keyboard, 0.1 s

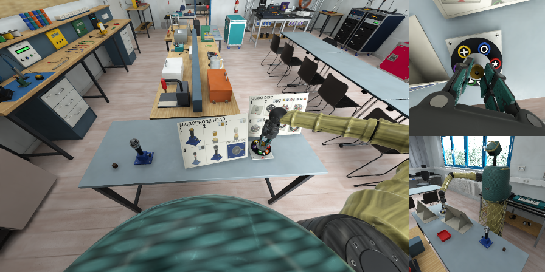R 386 707 539, 0 100 0, 93 0 -38, 26. Base. Head -10 50. Camera 1657, 0 77 64, 100 0 0

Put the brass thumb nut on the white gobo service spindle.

> x26
